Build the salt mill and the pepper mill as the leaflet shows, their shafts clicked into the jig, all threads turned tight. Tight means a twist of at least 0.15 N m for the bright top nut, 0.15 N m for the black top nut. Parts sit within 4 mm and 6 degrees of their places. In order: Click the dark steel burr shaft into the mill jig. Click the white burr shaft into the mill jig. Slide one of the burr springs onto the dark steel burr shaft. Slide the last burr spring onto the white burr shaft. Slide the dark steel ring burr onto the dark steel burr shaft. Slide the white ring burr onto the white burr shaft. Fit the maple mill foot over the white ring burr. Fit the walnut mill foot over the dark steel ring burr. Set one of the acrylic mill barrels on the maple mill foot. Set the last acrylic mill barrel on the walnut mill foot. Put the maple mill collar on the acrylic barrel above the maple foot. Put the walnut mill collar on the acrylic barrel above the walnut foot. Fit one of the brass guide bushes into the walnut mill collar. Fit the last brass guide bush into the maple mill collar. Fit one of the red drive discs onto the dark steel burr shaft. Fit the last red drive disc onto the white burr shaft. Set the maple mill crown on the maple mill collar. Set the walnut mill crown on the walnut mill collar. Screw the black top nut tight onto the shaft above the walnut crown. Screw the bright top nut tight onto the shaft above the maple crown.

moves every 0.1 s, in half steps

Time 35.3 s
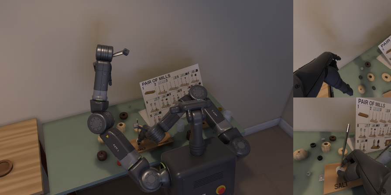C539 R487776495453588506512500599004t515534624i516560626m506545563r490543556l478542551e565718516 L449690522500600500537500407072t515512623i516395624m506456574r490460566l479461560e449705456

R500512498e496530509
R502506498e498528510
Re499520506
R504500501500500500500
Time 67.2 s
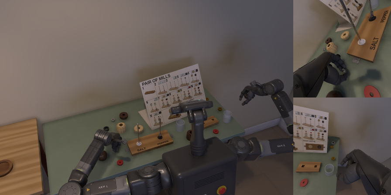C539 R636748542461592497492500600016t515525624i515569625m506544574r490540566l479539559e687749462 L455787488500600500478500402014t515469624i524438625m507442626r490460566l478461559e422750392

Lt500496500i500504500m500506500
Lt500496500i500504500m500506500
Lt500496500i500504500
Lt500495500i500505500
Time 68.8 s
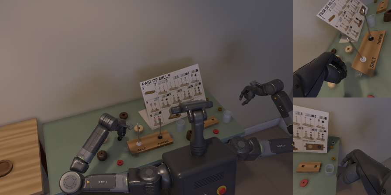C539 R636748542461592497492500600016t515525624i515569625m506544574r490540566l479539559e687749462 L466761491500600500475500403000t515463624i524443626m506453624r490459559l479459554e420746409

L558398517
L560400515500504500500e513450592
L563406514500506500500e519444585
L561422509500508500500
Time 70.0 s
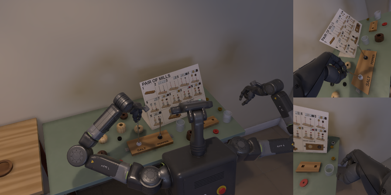C539 R636748542461592497492500600016t515525624i515569625m506544574r490540566l479539559e687750463 L485739496500600500468500405000t515463624i524443626m506453624r490459559l479459554e425734434

hold
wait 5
L499500496
L499502494
L499504494
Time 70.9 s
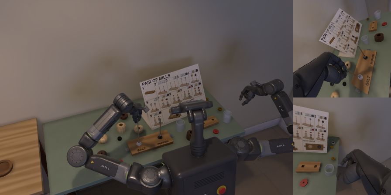C539 R636748542461592497492500600016t515525624i515569625m506544574r490540566l479539559e687750463 L485739495500600500468500405000t515463624i524443626m506453624r490459559l479459553e425735433

L499506494
L499508496
L501510496
L500508498
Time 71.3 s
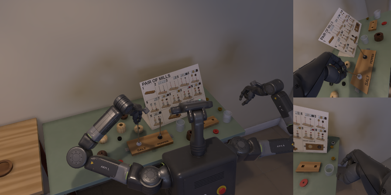C539 R636748542461592497492500600016t515525624i515569625m506544574r490540566l479539559e687750463 L486741495500600500468500405000t515463624i524443626m506453624r490459559l479459554e424736433

L498506498t502496500
L498504498r500500501l500500501
Lt502496499
hold
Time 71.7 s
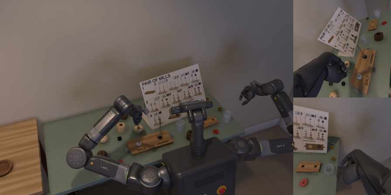C539 R636748542461592497492500600016t515525624i515569625m506544574r490540566l479539559e687750463 L486742495500600500468500405001t515464625i524443626m506453624r490459560l478459554e424736432

L498498498
hold
hold
L498504498
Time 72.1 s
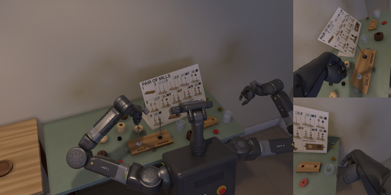C539 R636748542461592497492500600016t515525624i515569625m506544574r490540566l479539559e687750463 L486742495500600500468500405001t515464624i524443626m506454624r490459560l478459554e424736432

L498510498
L498522498497500493500
L496530497494500487500
L492534499492500476500
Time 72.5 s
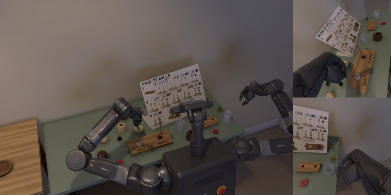C539 R636748542461592497492500600016t515525624i515569625m506544574r490540566l479539559e687750463 L486747495506600498468500405000t515464624i524443626m506454624r490459560l478459554e423739431

L492534499490500468500
L490534500489498461500
L492536500487498461500
L492542500488500465500
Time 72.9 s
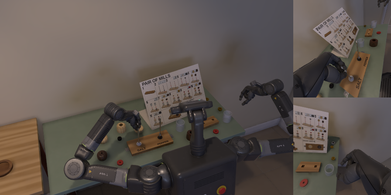C539 R636748542461592497492500600016t515525624i515569625m506544574r490540566l479539559e687750463 L485753495529595490469500405000t515464624i524443626m506454624r490459560l478459554e422746424

L494550499491500470500
L496568497493500480500
L498580498496500489500e497526461
L498586498
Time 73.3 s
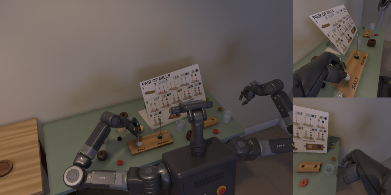C539 R636748542461592497492500600016t515525624i515569625m506544574r490540566l479539559e687750463 L485767495540590486469500405000t515464624i524443626m506454624r490459560l478459554e421753417

L498578498
L499562496
L498542498t500495499
L498524498
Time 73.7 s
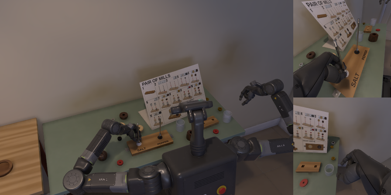C539 R636748542461592497492500600016t515525624i515569625m506544574r490540566l479539559e687749462 L485778495541590486469500405000t515463624i524442626m506454624r490459560l478459554e421756413

L500512498
Lt501496499i499505498
hold
hold
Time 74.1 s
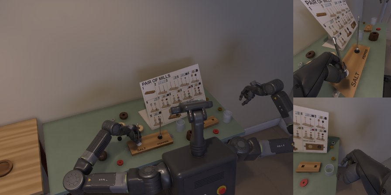C539 R636748542461592497492500600016t515525624i515569625m506544574r490540566l479539559e687749462 L485779495540590486469500405000t515463625i524442626m506454624r490459560l478459554e421756412

L500498498502496500500t501497499i499505499
L498498498502494500500t500499500i500502500
Lt500501500i500499500m500499500
Lt500501500i500499500m500498500
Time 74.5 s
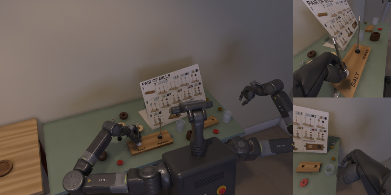C539 R636748542461592497492500600016t515525624i515569625m506544574r490540566l479539559e687749462 L485779495540591488471500404002t515464625i525441626m506454624r490459560l478459554e421756412

L496490499t500502500i500498500m500497500
L492480500t500503500i500498500m500497500
L483462505500502500500t500506500i499494500m500492501r500500501l500500501
L478446508500504500500t500510500i499490499m500483501r500500502l500501502
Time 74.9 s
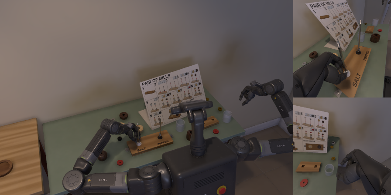C539 R636748542461592497492500600016t515525624i515569625m506544574r490540566l479539559e687749462 L483775496541591488471500404011t515468625i524437626m506448624r490459560l478459555e421756412

L475426512t500507500i499493499m500483501r500500503l501502503
L477410514500504500500i500497500r499500503l501501503
L486396510i500501500e502466543
L495386503r500500502l500500502
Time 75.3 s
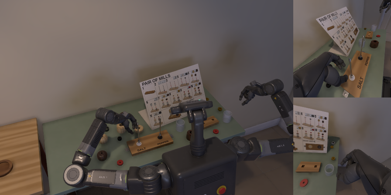C539 R636748542461592497492500600016t515525624i515569625m506544574r490540566l479539559e687749462 L479757498540591487469500405026t515474625i524432626m506433625r490459564l479461558e421752419

L501382494r500500502
L504390489
L504414491r500501501
L503442493
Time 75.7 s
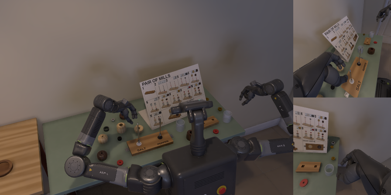C539 R636748542461592497492500600016t515525624i515569625m506544574r490540566l479539559e687749462 L480738497540591487469500405026t515474625i524433625m506433625r490460566l479461559e422744426

L501472496
hold
L500498498
hold
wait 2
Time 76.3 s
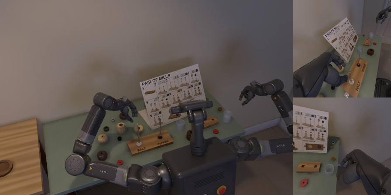C539 R636748542461592497492500600016t515525624i515569625m506544574r490540566l479539559e687749462 L480736497540591487469500405026t515474625i524433625m506433625r490460566l479461559e423743428

R498496498 L498496498
R501484496e503470484 L499484496e503498505
R501466494502500500500e508432467 L501466494502500500500e510492512
R501446492e510400459 L501446492e517480517
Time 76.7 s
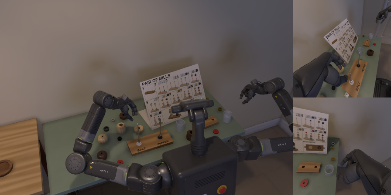C539 R636744542461592498492499600016t515525624i515569625m506544574r490540566l479539559e688744460 L481732496540591487468501405026t515474625i524433625m506433625r490460566l479461559e423742429

R499436492e509392465 L501438492e521470518
R499438496e506398477 L499440496e521466518
R498444502e503406482 L498446502e521466516
R497458506e503414482 L497460506e518472511
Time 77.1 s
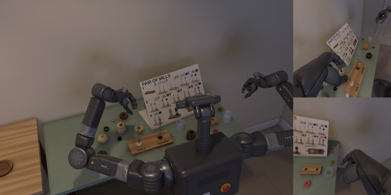C539 R637733541461592498492499600016t515525624i515569625m506544574r490540566l479539559e689725455 L481721496540591487469501405026t515474625i524433625m506433625r490460566l479461559e427736432

R497474506e503424482 L497478506498500500500e517484507
R498492502498500500500e501450486 L497494504e511500506
hold
R498502500
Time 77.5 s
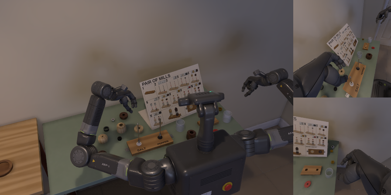C539 R636732542461592497492500600016t515525624i515569625m506544574r490540566l479539559e689714453 L481720496540590486469500405026t515474625i524433625m506433625r490460566l479461559e430734433

hold
hold
L498498498
Lt500503500i500495501m500503498
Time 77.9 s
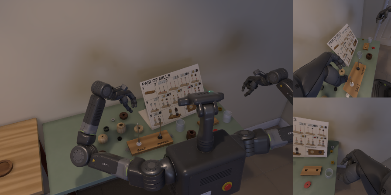C539 R636731542461592497492500600016t515525624i515569625m506544574r490540566l479539559e689715453 L481720496540591487468500405026t515474625i524433625m506433625r490460566l479461559e429734434

Lt500514502i498483503m499515488
Lt500527501i496470501m499524469
Lt500533498i495468497m500518462
Lt500526496i493478495m501508467
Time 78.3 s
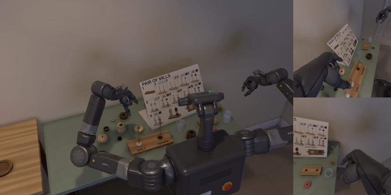C539 R636731542461592497492500600016t515525624i515569625m506544574r490540566l479539559e689715453 L480720497540591487469500405059t515503625i519401626m505456590r490460566l479461559e429734434

Lm501501479
Lt500506499
Li499498499m500500495
hold
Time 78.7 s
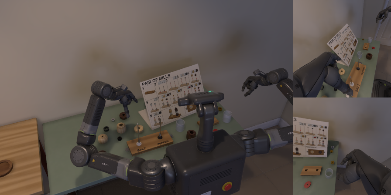C539 R636731542461592497492500600016t515525624i515569625m506544574r490540566l479539559e689715453 L480720497540591487469500405072t515513623i515396624m506456575r490460566l479461559e429734434

Lt500497501i500502501m500500499
L491506502500496500500t500492502i500507501
L480518509500492498500t500487502i500512501
L462540518500482498500t500488501i500512500
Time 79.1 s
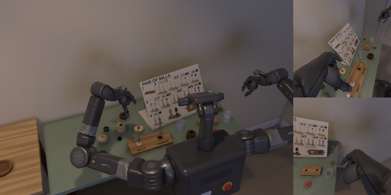C539 R636731542461592497492500600016t515525624i515569625m506544574r490540566l479539559e689715453 L479722498541590488472500404056t515503625i515407626m506456574r490460566l479461559e429735433

L445558524500474498500t500490500i500510500
L433574533500466498500t500491499i500503499
L428580536500464498500t500493500i500504500
L428582536500464498500t500499500i500504500m500500499
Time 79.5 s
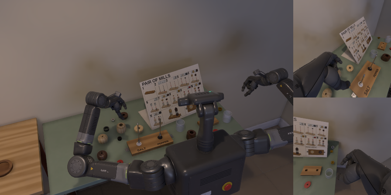C539 R636731542461592497492500600016t515525624i515569625m506544574r490540566l479539559e689715453 L466736504544590497493500400042t515492625i515414625m506456574r490460566l479461559e427741424

L426584537500462498500t500499500i500502500m501500500
L428582538500462498500t500498500i500503500
L428582538500462498500t500492500i500507500m500500498r500499498l500500499
L428582536500464498500t500499500i499500500m499500500r500500501l501500500
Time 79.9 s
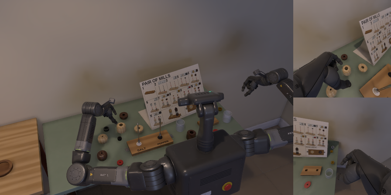C539 R636731542461592497492500600016t515525624i515569625m506544574r490540566l479539559e689715453 L453752512545589508517500402036t515489625i515420625m506456573r490460565l478461559e427747417

L428582536500464498500i500498500r500500501
L430582536500464498500m500500501l500500501
L430582538502462498500
L432580536502464498500
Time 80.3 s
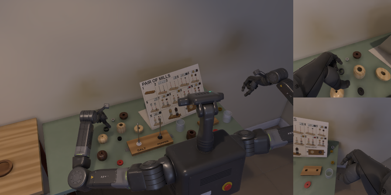C539 R636731542461592497492500600016t515525624i515569625m506544574r490540566l479539559e689715453 L439768520543588519540500408040t515491625i515416625m506456574r490460566l478461560e428752414

L437574533502466498500
L451556526500474500500
L467538516500482500500
L484518509500490500500
